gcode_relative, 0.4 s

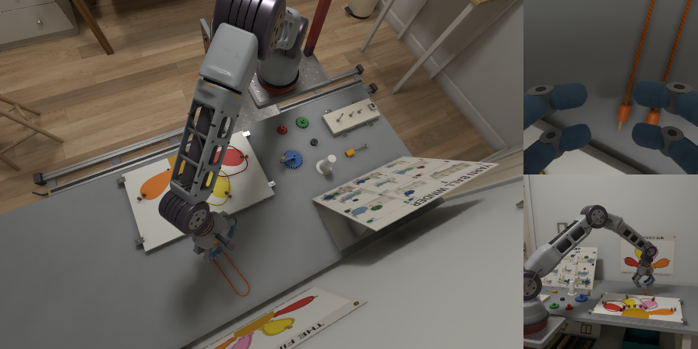R 818 -445 60, 25 15 -96, 51 -86 0, 32, tips 18 -24 131, 18 24 131, -18 24 130, -18 -24 130. Base. Camera 891 -418 790, -27 22 -94, 42 90 9

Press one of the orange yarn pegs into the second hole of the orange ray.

G91 G1 X16.9 Y-5.6 Z-25.7 A-0.6 B0.7 C-0.2 S31.5
